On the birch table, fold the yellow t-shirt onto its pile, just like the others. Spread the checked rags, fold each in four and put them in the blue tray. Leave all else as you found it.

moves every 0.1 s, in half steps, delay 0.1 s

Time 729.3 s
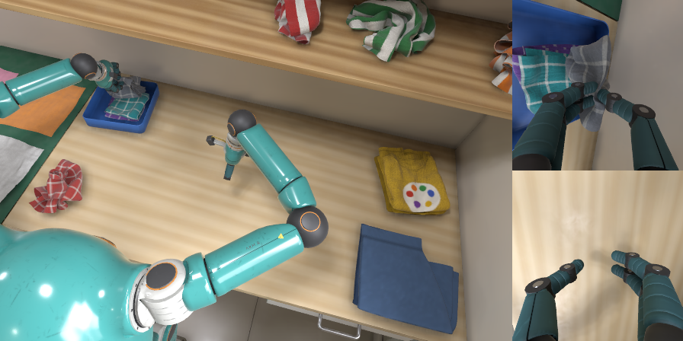C558 R497729399488599508521495598040t500471646i512528647m488528647e540682330 L392734488509582557512442581000t500508643i512493644m488491644e333686403

L498532473482500504500
L496532474482500502500
L497528476484500501500
L497524476486500502500
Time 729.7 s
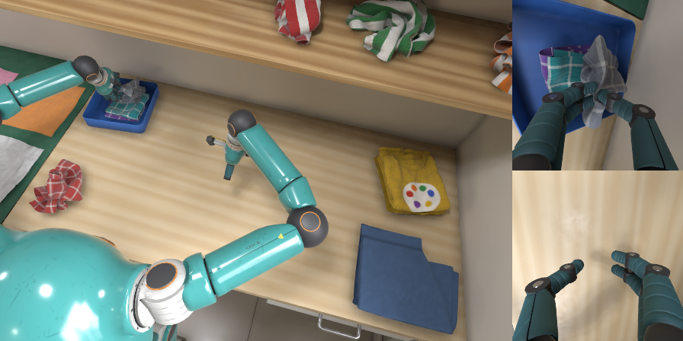C558 R497729399488599508521495598040t500471646i512528647m488528647e540682330 L391741482507589545513454588000t500508643i512493644m488491644e333688403

L497522478489500504500
L498520480490500503500
L496516482492500500500
L497514484494500500500e493496498
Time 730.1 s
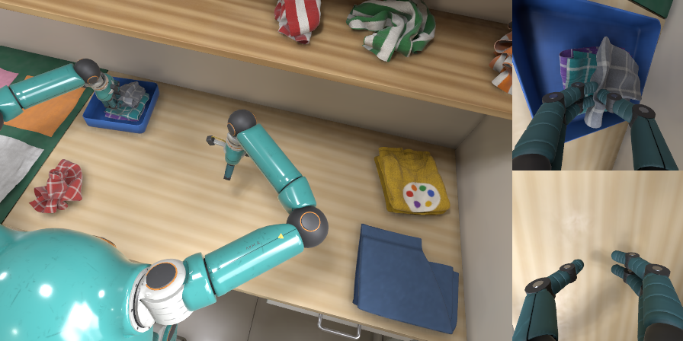C558 R497729399488599508521495598040t500471646i512528647m488528647e540682330 L391746477505592538514462591000t500508643i512493644m488491644e333689403

L498512486496500499500
L498510486496500501500
L498508488496500501500
L497508490496500501500
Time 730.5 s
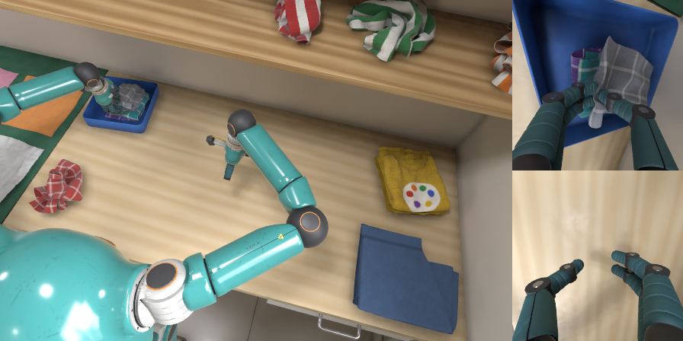C558 R496729399488599508521495598040t500471646i512528647m488528647e541682330 L390748474505594535514465593000t500508643i512493644m488491644e332689403

L498506494
hold
hold
hold
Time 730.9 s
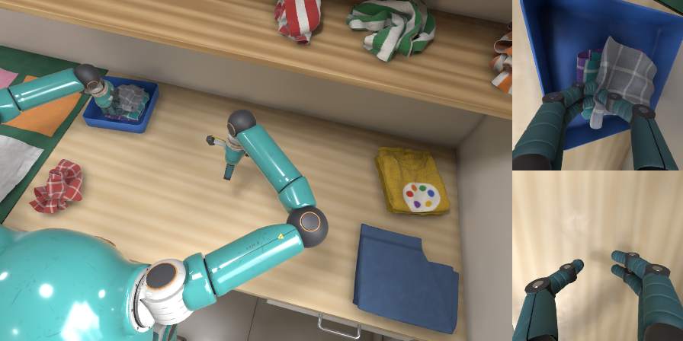C558 R496729399488599508521495598040t500471646i512528647m488528647e541682330 L390749473505594534514466593000t500508643i512493644m488491644e331689403

L499500498
L501502496
L500502494
L498502494
L498502494
